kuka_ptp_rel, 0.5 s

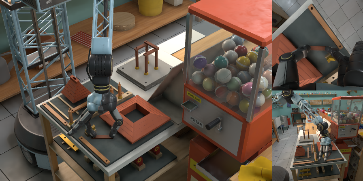R joints -3 67 -36 76 44 35 90, 871 -308 888, 18 -21 -96, -70 -72 2, 48, tips 0 -36 176, 30 121 160, 0 35 177, -30 121 161. Torso joints 622. Camera 1872 -1013 2041, -59 52 -62, 68 74 -2

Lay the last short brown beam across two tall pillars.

PTP_REL {A1 0.00, A2 -0.04, A3 0.01, A4 0.05, A5 0.01, A6 -0.02, A7 -0.03}
GRIP(30.2)
SET_thumb({thumb_x 0.0, thumb_y 12.3, thumb_z -3.1})
SET_index({index_x 0.0, index_y -10.2, index_z 8.5})
SET_middle({middle_x 0.0, middle_y -16.4, middle_z -4.0})
SET_ring({ring_x 0.0, ring_y -11.3, ring_z 9.8})
